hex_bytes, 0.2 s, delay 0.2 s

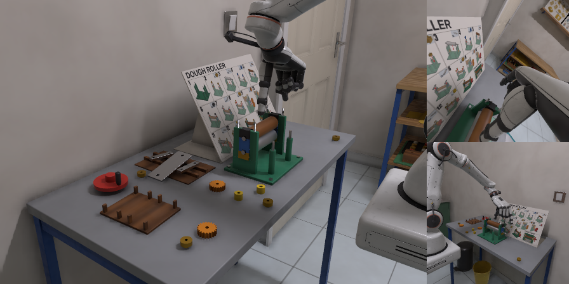R 189 322 1113, 1 100 3, 58 -3 82, 100, tips 21 -16 175, 22 148 176, 8 62 106, -14 57 97, -30 55 86. Base. Camera 496, 0 38 93, 100 -1 0

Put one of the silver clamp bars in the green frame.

81F7CC8038008008004A380483280D7FA7B980D800800800800800800800800800800800800
